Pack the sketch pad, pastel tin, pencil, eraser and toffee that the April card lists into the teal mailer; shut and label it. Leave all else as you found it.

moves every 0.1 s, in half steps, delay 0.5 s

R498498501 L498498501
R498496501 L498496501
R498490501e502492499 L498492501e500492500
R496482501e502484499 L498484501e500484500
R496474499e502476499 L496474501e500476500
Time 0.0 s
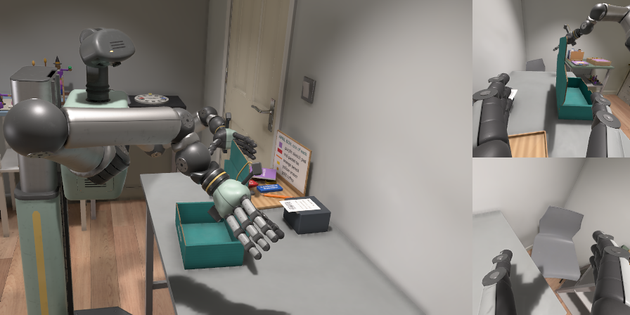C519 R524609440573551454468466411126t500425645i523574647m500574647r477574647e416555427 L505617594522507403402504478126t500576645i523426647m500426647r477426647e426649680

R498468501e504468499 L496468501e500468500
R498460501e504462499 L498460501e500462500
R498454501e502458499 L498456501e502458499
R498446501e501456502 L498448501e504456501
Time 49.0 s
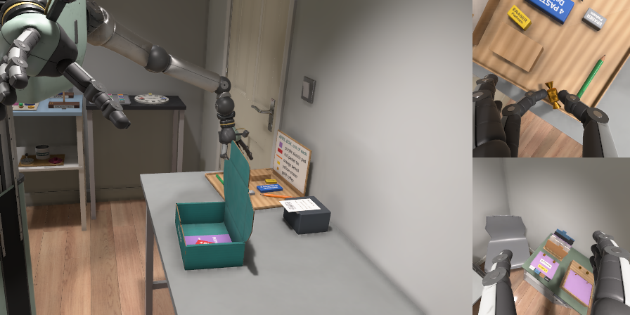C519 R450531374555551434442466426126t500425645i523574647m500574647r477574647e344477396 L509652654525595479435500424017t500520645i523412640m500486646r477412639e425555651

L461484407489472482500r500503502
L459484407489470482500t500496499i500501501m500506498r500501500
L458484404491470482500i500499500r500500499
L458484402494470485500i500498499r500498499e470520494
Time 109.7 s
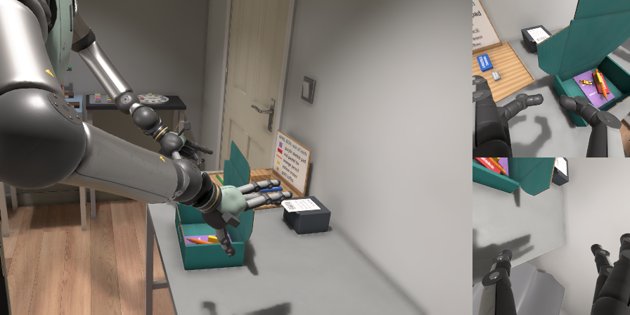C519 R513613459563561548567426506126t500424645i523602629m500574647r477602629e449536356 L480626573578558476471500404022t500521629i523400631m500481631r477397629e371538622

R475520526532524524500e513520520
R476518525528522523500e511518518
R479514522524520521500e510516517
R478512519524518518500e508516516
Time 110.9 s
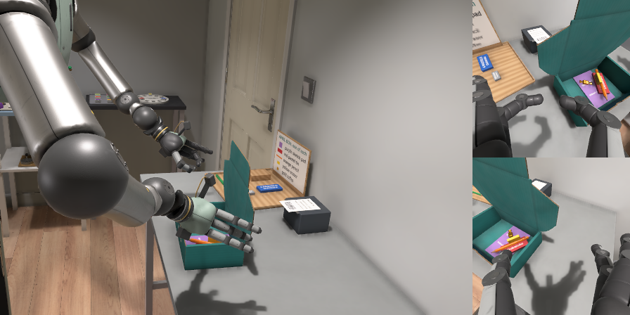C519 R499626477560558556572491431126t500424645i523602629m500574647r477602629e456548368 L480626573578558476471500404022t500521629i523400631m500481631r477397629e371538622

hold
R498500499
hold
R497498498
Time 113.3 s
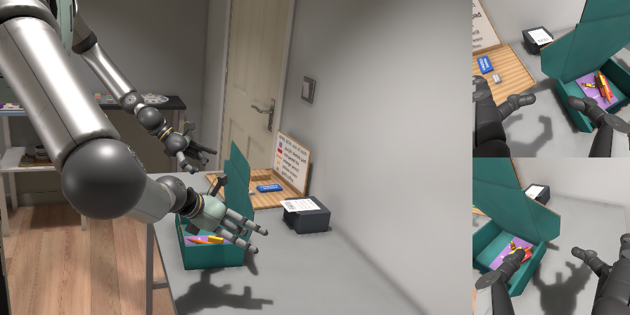C519 R504627485560557556568500427072t500448645i523602629m500538640r477602629e460551373 L483627574578558476471500404045t500533629i523400631m500470631r477397629e373540622

Rt500503495
Rt500501497
Rt500501497
Rt500501500m500499499 L502498497
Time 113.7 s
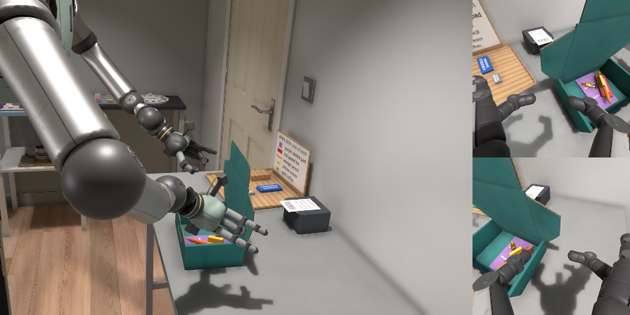C519 R504627485560557556568500427052t500461637i523602629m500531631r477602629e460551373 L483627574578558476471500404045t500533629i523400631m500470631r477397629e373540622

Rt500502502i500499501m500494498r500499501 L516498499
R503498500t500500501i500501500m500501500r500501500 L531496498
R517500508t500501499m500501501 L545496496
R534500518t500501498m500503501e522496521 L557496497
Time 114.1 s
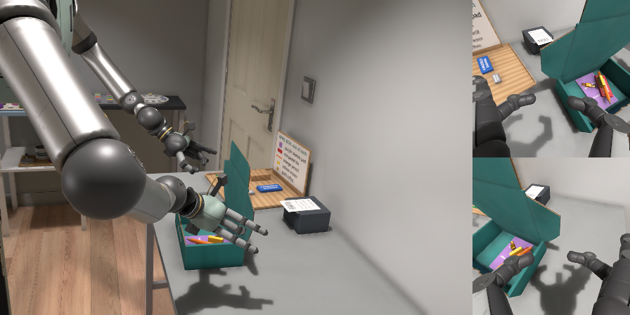C519 R504627485560557556568500427048t500465630i523602629m500531631r477602629e460551373 L483627574578558476471500404045t500533629i523400631m500470631r477397629e373540622

R548500526i500499501r500499501e528496529 L561496498501500498500
R554500531e528500533 L558496496t500496500i500498498m500502500
R544500535e525506534 L544496485t500492500m500506500
R526498535m500498500 L528494476t500489500m500509500
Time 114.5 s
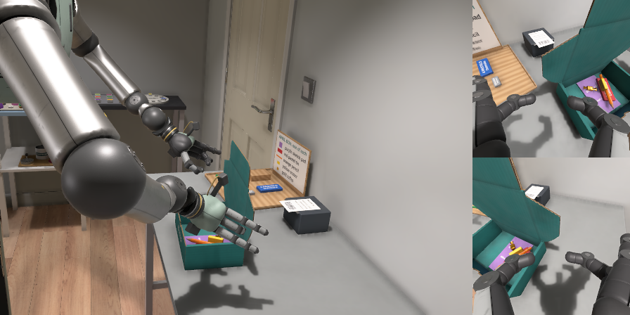C519 R505627485560557556568500427045t500466631i523603629m500529630r477603629e460551373 L488626574578558476471500404045t500533629i523400631m500470631r477397629e374542621

R508498533t500504500m500494500 L514496471t500492500
R496496529t500507500m500491500 L505496474t500498499i500498498m500504498r500501501
R494498515t500510500m500489500 L500498483t500495497i500501500m500509495r500504503
R498500503t500511500m500495500 Lt500493496i500504503m500513493r500507506
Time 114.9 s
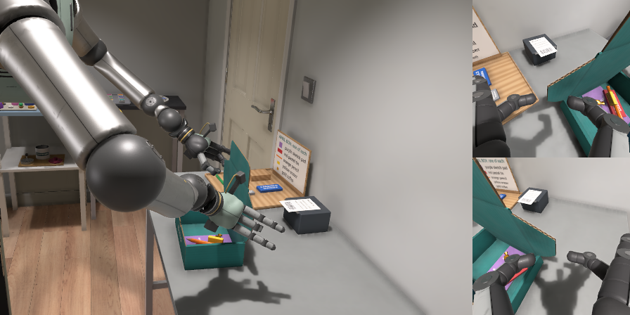C519 R517627492560557556568500427046t500467629i523603629m500531631r477603629e466552381 L502626573579557476471500404041t500530629i523400632m500471631r477397629e383549618

R498500499t500503500m500495500 Li500506504r500507505
Rt500498499i500499501m500499499r500499501 Lt500493498i500505503m500509497r500506505
Rt500498498i500497503m500495497r500497503 Lt500493499i500502502m500508498r500506505
R494498498t500502498i500494505m500492497r500494505 L495498496t500493498m500508497r500507504
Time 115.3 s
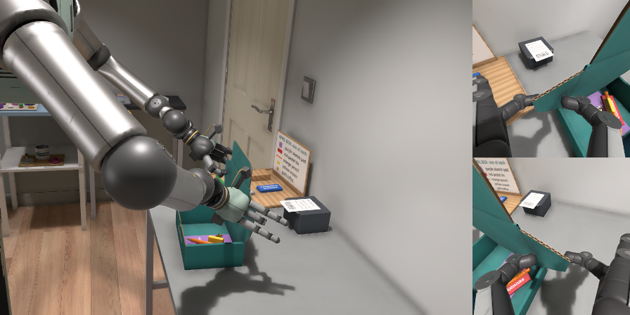C519 R518627498560557556568500427033t500472629i523603629m500523631r477603629e468554386 L505626568579557476471500404027t500523628i523402633m500479629r477399630e385552616

R484498498500504500500t500504498i500493506m500492497r500493506 L486496492500494500500t500492498i500499499m500511496r500506504
R473498500500512500500t500505499i500494505m500493498r500494505 L477498488500488500500t500492497m500512495r500505503
R473498502500524500500t500505499i500495504m500493498r500495504e495524524 L478498486500476500500t500492498i500502501m500512495r500507504
R479498504500532500500t500505499i500497502m500493497r500497502e497532538 L484498485500466500500t500492497i500504502m500513494r500506503
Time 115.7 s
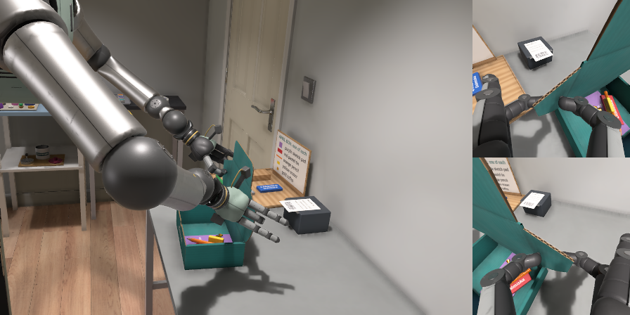C519 R518627499560557556568500427027t500475629i523602630m500519630r477602630e468554386 L505626568579557476471500404015t500518627i523412641m500485627r477406636e385552616

R484500505500536500500t500505499m500491497e496540549 L488498486500462500500i500505503m500513494
R482500507500538500500t500505499m500489496e498540563 L491498486501462498500t500492497m500513494r500504502
R481500508502540501500t500506498i500497502m500488495r500497502e503536577 L489498482501462498500i500504502r500504502
R478502513503538500500t500507498i500495503m500488494r500495503e507532590 L486498475498462499500t500492497m500511495r500504502e512552457
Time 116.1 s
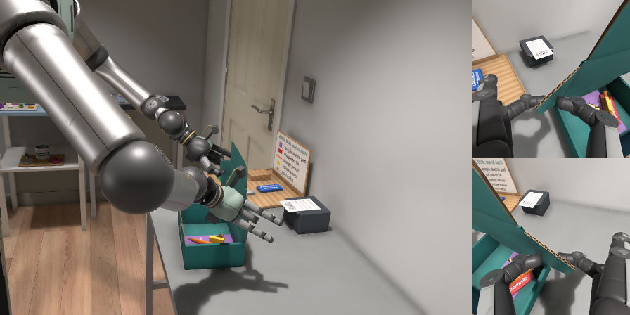C519 R514627498565557550561500421017t500479627i523595636m500514629r477595636e467557387 L501626566580557483480500402010t500515627i523412640m500487628r477413641e383553616

R473502520504532501500t500508498i500494504m500488494r500494504e511524596 L486500469496468499500t500492496m500511495e515552454
R468504526506526502500i500495503m500488494r500495503 L486502462493474500500t500492496i500502501r500502501e511552451
R468506529509520502500t500507497i500495503m500489495r500495503 L484506458491482498500t500492496i500502501m500511495e508544456
R470510527513512500500t500507497i500496502m500490496r500496502 L484510458491490496500t500492496e502530467
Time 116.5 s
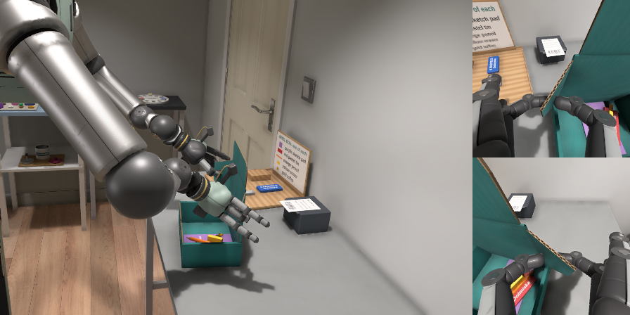C519 R511627499576558531537501407012t500482627i523593637m500512629r477593637e466565399 L499626564582557506507500400003t500512627i523416643m500491627r477419644e382562609

R471514516512502497500t500507497i500496502m500491497r500496502 L477516468490500493500
R468520503512492494500t500507497i500496502r500496502 L468522476490508490500i500502500m500513494
R466526495512486494500i500496502m500489496r500496502 L466526482493514490500
R469528492509486494500i500496502r500496502e475518466 L468530486494516491500i500502500
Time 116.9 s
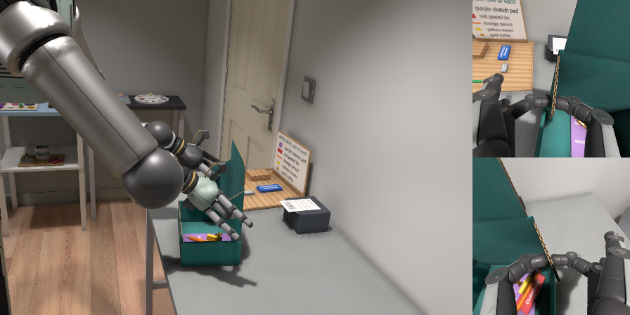C519 R505628504579558519519506402000t500487627i523587641m500505626r477587641e468569417 L496626558580557519526494404000t500510627i523419644m500493628r477422645e384572600

R474532491506484492500m500488494e470520467 L471532488497518490500
R476536489502482491500i500497501r500497501e474516471 L472534491502518491500
R480538487499484492500e475514474 L475534494505518494500
R484538488497486490500e472516477 L479534494506516495500t500490493m500513494
